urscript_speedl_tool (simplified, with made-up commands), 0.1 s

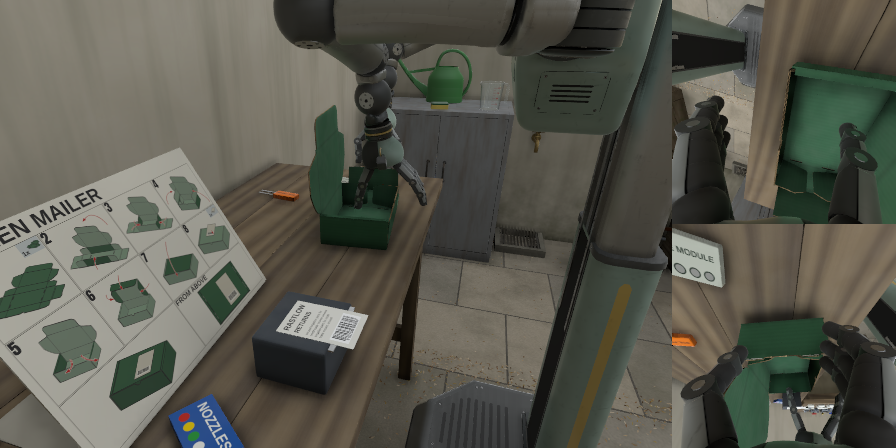R 115 347 1176, -10 92 -39, 97 0 -23, 85, tips 0 -53 145, 23 51 147, 0 50 146, -23 50 146. L 120 358 890, 19 98 1, -97 19 18, 126, tips 0 76 145, 23 -74 147, 0 -74 147, -23 -74 147. Base. Camera 460, -1 43 90, 100 1 0

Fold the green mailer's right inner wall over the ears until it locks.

right: speedl(in_tool([0.139, -0.004, 0.124, -0.04, -0.17, 0.07]), a=5)
right: rq_move(83)
right: set_thumb([0.000, 0.000, 0.000])
right: set_index([0.000, 0.000, 0.000])
right: set_middle([0.000, 0.000, 0.000])
right: set_ring([0.000, 0.000, 0.000])
left: speedl(in_tool([-0.096, 0.010, 0.132, -0.02, 0.15, -0.03]), a=5)
left: rq_move(0)
left: set_thumb([0.000, 0.000, 0.000])
left: set_index([0.000, 0.000, 0.000])
left: set_middle([0.000, 0.000, 0.000])
left: set_ring([0.000, 0.000, 0.000])
set_base([0.000, 0.000, 0.00])
